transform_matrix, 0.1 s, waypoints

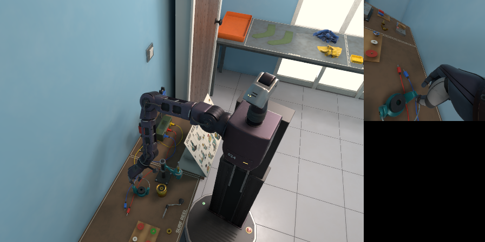R 307 -443 122, 4 -1 -100, 86 -51 4, 11, tips 12 22 105, 13 56 105, 5 37 62, -9 34 55, -18 33 50. Base. Camera 770 113 1373, -57 -35 -74, -54 84 2
matrix: 0.513 0.857 0.042 0.307 0.858 -0.513 -0.005 -0.443 0.017 0.039 -0.999 0.122; gripper: 0.011; thumb: 0.012 0.022 0.105; index: 0.013 0.056 0.105; middle: 0.005 0.037 0.062; ring: -0.009 0.034 0.055; little: -0.018 0.033 0.050
base: 0.000 0.000 0.000

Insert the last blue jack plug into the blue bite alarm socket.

matrix: 0.573 0.817 0.063 0.322 0.817 -0.576 0.029 -0.446 0.060 0.035 -0.998 0.112
